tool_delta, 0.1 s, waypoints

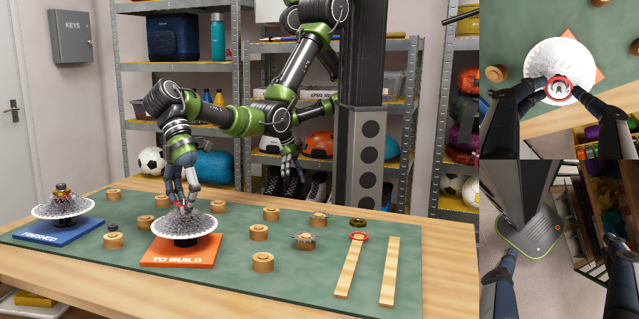R 218 508 1703, 8 82 -56, -58 -42 -70, 126, tips 0 -75 146, 12 74 147, -12 74 147. L -134 325 923, -1 100 1, 60 2 -80, 37, tips 0 28 145, 12 -26 147, -12 -26 147. Base. Camera 1352, 0 24 97, 100 2 0

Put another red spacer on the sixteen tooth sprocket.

R501500500500500500500i500500500m500500500 L500500502500500500485t500496499i500504499m500505499 B500500500
